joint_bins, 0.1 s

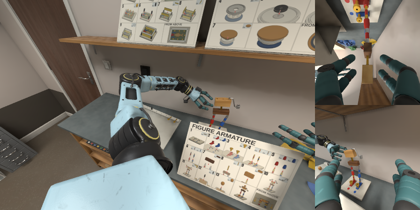R joints 68 -2 -53 42 -55 45 -167, 643 164 337, 21 97 -8, 98 -21 0, 112, tips 19 -66 131, 19 66 131, -19 66 131, -19 -66 131. L joints 44 93 -59 83 -19 46 3, 531 477 259, 71 -54 -45, 62 79 4, 50, tips 19 33 131, 19 -33 131, -19 -33 131, -19 33 131. Torso joints 800. Base. Head 72 38. Camera 80 85 652, 23 75 -62, 95 -30 0

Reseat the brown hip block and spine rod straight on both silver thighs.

128 128 128 128 128 128 128 255 128 128 128 128 128 128 128 128 128 128 128 128 128 123 129 126 123 126 131 114 128 128 128 128 128 128 128 128 128 128 128 128 128 128 128 128 128 128
